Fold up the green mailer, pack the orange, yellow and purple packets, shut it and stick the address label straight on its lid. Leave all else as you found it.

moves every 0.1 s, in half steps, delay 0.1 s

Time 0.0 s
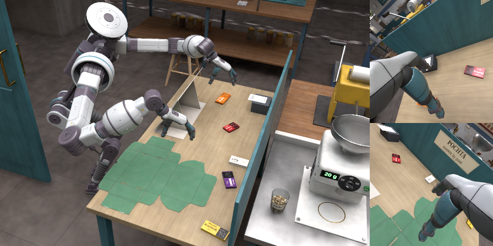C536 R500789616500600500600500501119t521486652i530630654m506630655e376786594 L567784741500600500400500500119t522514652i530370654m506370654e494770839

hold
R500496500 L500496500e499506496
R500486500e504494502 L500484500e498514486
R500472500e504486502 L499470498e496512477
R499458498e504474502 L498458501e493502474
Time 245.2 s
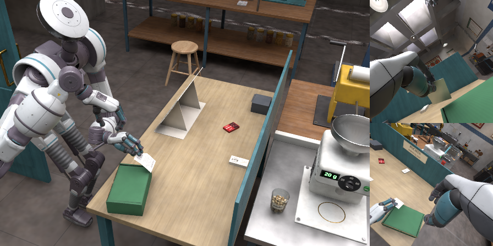C536 R432722546501600509599500489045t522525654i530591655m506591655e327741505 L452796584580550467454587519000t522452653i530434654m506437654e395840714

B499464502
B500466502
B500469502
B500472502
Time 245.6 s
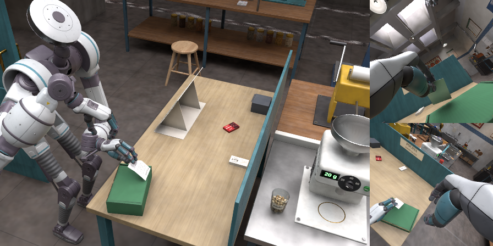C536 R427722532501600509600500490045t522525654i530591655m506591655e322741491 L447796570580550467454587519000t522452653i530434654m506437654e389840700

B499476501
B499480501
B499485501
B500490501
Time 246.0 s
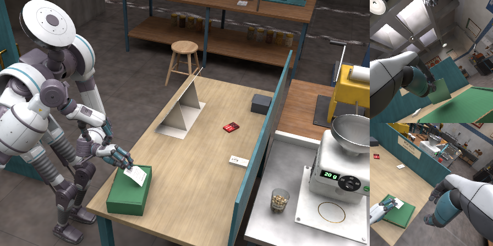C536 R424722523501600509600500490045t522525654i530591655m506591655e318741481 L443796561580550468454587519000t522452653i530434654m506437654e385840691

hold
hold
hold
hold
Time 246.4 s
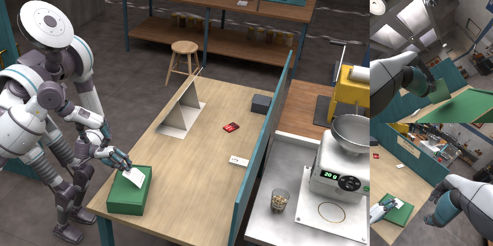C536 R423722521501600509600500491045t522525654i530591655m506591655e318741479 L443796559580550468454587519000t522452653i530434654m506437654e384840689

hold
hold
hold
hold
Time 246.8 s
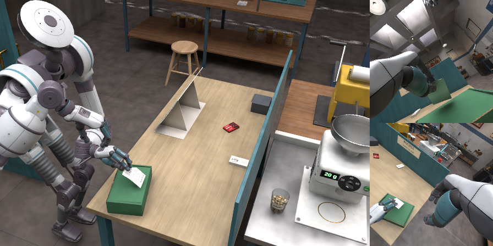C536 R423722521501600509600500491045t522525654i530591655m506591655e318741479 L442796559580550468454587519000t522452653i530434654m506437654e384840689

hold
Re491486499
Re473466497
Re463456497
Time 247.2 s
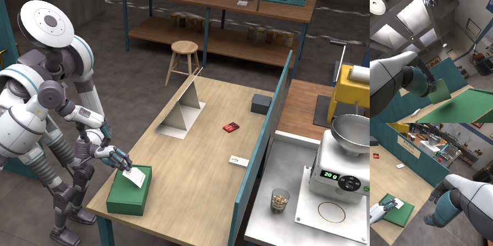C536 R423722521501600509600500491045t522525654i530591655m506591655e317740479 L443796559580550468454587519000t522452653i530434654m506437654e384840689

Re461456498
Re463460499
Re470464500
Re475468501
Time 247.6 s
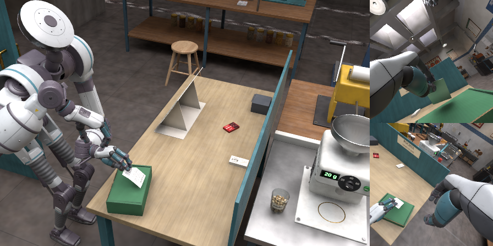C536 R423722521501600509600500491045t522525654i530591655m506591655e309730478 L442796559580550468454587519000t522452653i530434654m506437654e384839689

Re475470501
Re479474501
Re479476501
Re484476502
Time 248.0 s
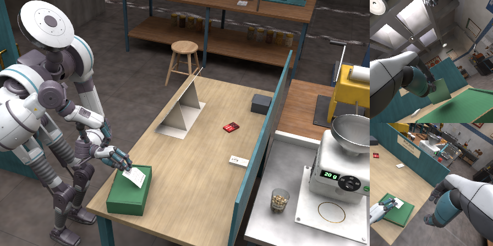C536 R423722521501600509600500491045t522525654i530591655m506591655e305724479 L442796559580550468454587519000t522452653i530434654m506437654e384839689

hold
Re487484500
hold
Re485480501
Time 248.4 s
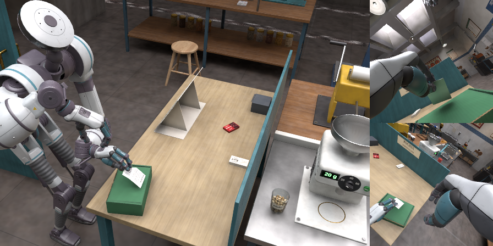C536 R423722521501600509600500491045t522525654i530591655m506591655e303721479 L442796559580550468454587519000t522452653i530434654m506437654e384840689

hold
Re486484503 Le501498502
hold
R499498498e490488502 Le502504499
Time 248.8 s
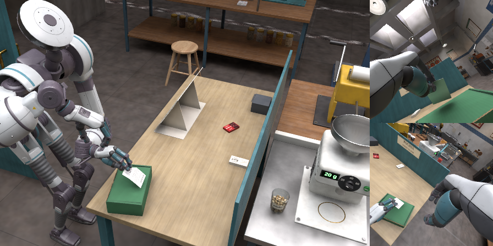C536 R423722521501600509600500491045t522525654i530591655m506591655e301719479 L442796559580550468454587519000t522452653i530434654m506437654e384839689

Re492488501
hold
hold
hold
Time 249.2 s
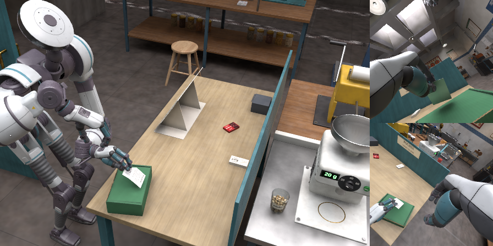C536 R423722521501600509600500491045t522525654i530591655m506591655e300717480 L442796559580550468454587519000t522452653i530434654m506437654e384839689

hold
hold
R507518502498490501500t500504500i500496500m500496500 L496500500
R517538504497478503500t500506500i500495500m500495500 L491502499
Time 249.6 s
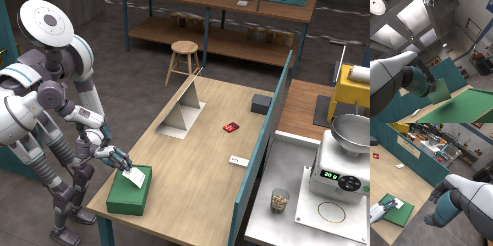C536 R423722521501600509600500491045t522525654i530591655m506591655e300717480 L442796559580550468454587519000t522452653i530434654m506437654e384839689

R524556506497468503500i500495500m500494500 L493502498500502500500
R527562505497464503500t500501500i500499500m500499500
R527566505495462504500t500508498i500494499m500497499
R528566507495462504500t500501500i500498500m500498500
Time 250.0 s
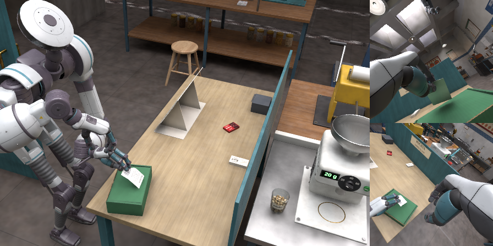C536 R428734522496600506599503514035t522531653i530586655m506585655e304719479 L441796559580550467454587519000t522452653i530434654m506437654e384839689

R526566507495462504500t500504499i500497499m500498499
R526566507496462506500t501510498i500494499m500496499
R526566505496462506500t500499500i500500501m499500500
R526566507495462504500i500502501m500501501e542512497
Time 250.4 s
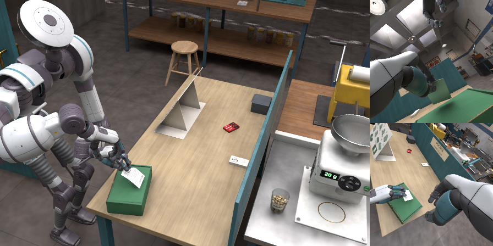C536 R433747523492600501591507541021t522539652i530580654m506581654e312723478 L441796559580550467454587519000t522452653i530434654m506437654e384839689

R526566507495462504500
R526564507495462504500
R526566507496462506500
R526566505496462506500
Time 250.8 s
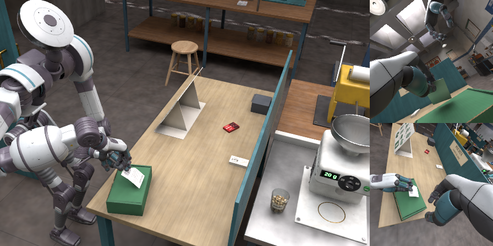C536 R438761525489599495576512564029t522533653i530583655m506583655e322727478 L441796559580550467454587519000t522452653i530434654m506437654e384839689

R526566507495462504500
R526566507495462504500
R526566507495462504500e553520506
R526566507493462505500
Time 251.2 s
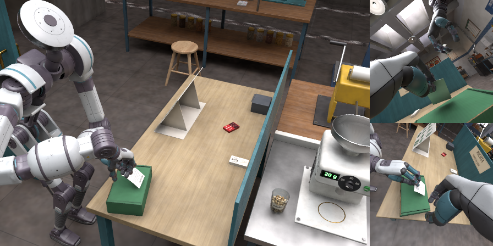C536 R443773526488599489558515580030t522533653i530583655m506583655e330731478 L441796559580550467454587519000t522452653i530434654m506437654e384839689

R524566508493462505500
R524566508496462506500
R524566506496462506500
R526564505495464504500
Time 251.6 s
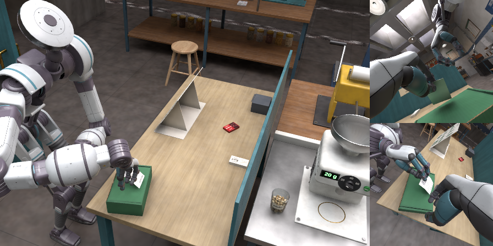C536 R448787527489598483534520592030t522533653i530583655m506583655e342736480 L441796559580550467454587519000t522452653i530434654m506437654e384839689

R522558507495468504500e551518515
R517546506495472504500e544512514
R510526505496484501500e524508508
Re510504503
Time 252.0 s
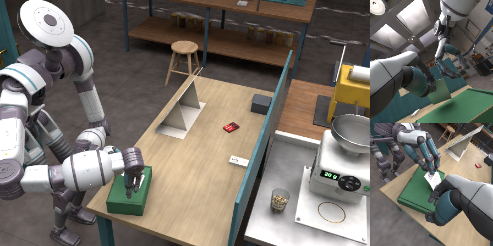C536 R453798528490597478511523597030t522533653i530583655m506583655e353740483 L441796559580550467454587519000t522452653i530434654m506437654e384839689

hold
R499498498500500500500
hold
L500502500500498500500
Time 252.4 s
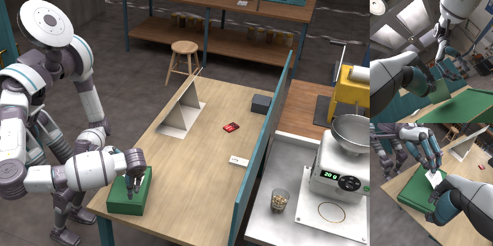C536 R453800528491597477508524597030t522533653i530583655m506583655e354741484 L441796559580550467454587519000t522452653i530434654m506437654e384839689

L494512502500492500500
L486522503500486500500
R498500501 L480530503500488500500
R498502505 L479534501499492498500
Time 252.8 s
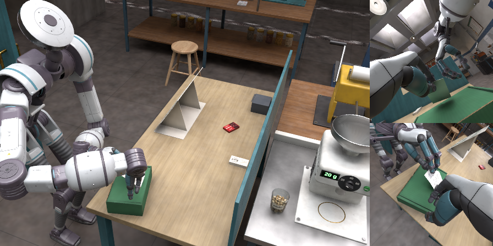C536 R454800528491597477508524597030t522533653i530583655m506583655e354741484 L440799560582550471453587517000t522452653i530434654m506437654e381839688

R496506525 L482538503499494498500e486502507
R497510548 L482536503499496496500
R494514570 L482536503
R492518580 L484534502499500498500
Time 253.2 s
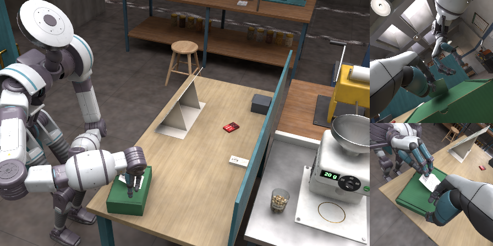C536 R453801532491597477508524597030t522533653i530583655m506583655e355741484 L436806560584548474454588514000t522452653i530434654m506437654e377840689

R491522572 L487524500
R493528556e513510506 L494514500499500498500
R493534545 L497506499
R496538540
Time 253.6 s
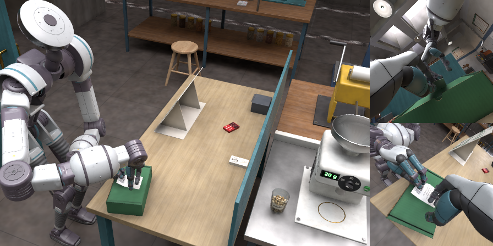C536 R451805547491597476508525597030t522533653i530583655m506583655e358744486 L433811560585547474455588514000t522452653i530434654m506437654e375840691

R495536527
R496526512 Lt500498499
R497514499 Lt500499500i500501500m500501500
R499512496 Lt500499500i500499500m500499500
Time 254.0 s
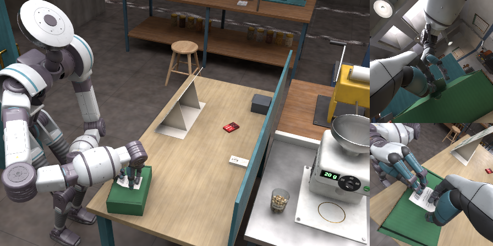C536 R450812553491597477508524597028t522533653i530581654m506582654e359747487 L434811560585547474455588514000t522453653i530434655m506437654e375840691

Ri500503501 Lt500500499
R499512496i500504501m500502501 Lt500500499i500499500m500498500
Rm499503501 Li500498500m500498500
Ri500505501 Lt500501500i500496500m500496500
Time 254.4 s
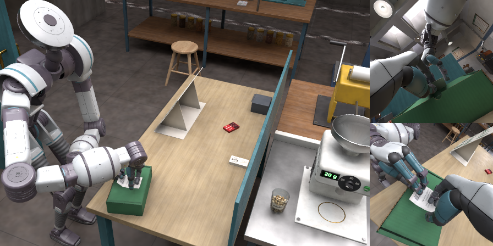C536 R450812553491597477508523597027t522533653i530580654m506581654e359748487 L434811560585547474455588514000t521455653i530433655m506436654e375840691

Ri500506501m499504501 Lt500505500i500493500m500491500
Rm500504502 Lt500509499i500490500m500487500
Ri501507501m500504502 Lt500509499
Ri501507502m500505503 Lt500507499
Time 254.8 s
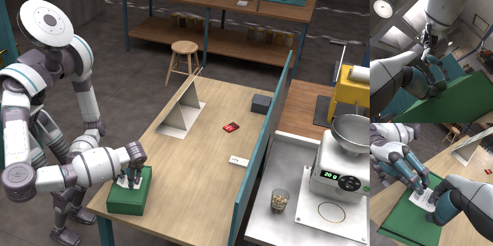C536 R450812553491597477508523597028t522533653i530581654m506582653e359748487 L433811560585547474455588513018t521463653i530425654m506425654e375840691

R500510496498500501500
Ri500507502
Ri500508502 Lt500505501
Rm500505502
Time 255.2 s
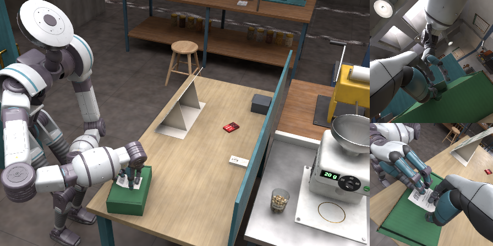C536 R450812553491597477508523597029t522533653i530582654m506582654e359748487 L434811560585547474455588513022t522464652i530422654m506422654e375840690

hold
Ri500508501
Rm499506502
Ri500509502m499506503 L496504500t500505501
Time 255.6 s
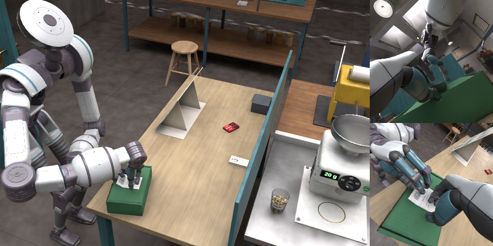C536 R450812553491597477508523597029t522533653i530582655m506582654e359748487 L434811560585547474455588513022t522464653i530422654m506422654e375840690

R499512498i500508501 L487502500
L475502501
L465500503t499504501
Ri500509502 L454496502e480502503
